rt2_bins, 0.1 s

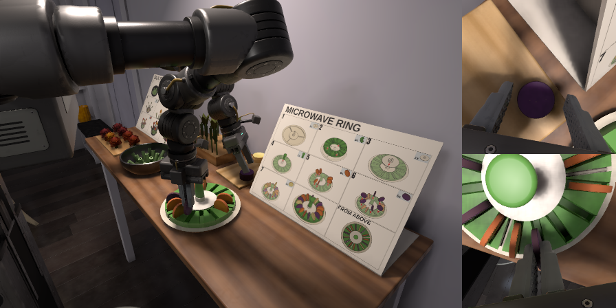R 346 -90 76, 0 0 -100, 75 -66 0, 6. L 592 38 64, 29 -25 -92, -64 -77 1, 60. Base. Camera 206 -695 497, 37 83 -43, 91 -42 -4

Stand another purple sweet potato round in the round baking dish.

0 128 128 128 128 129 127 241 128 128 128 128 128 128 115 128 128 128
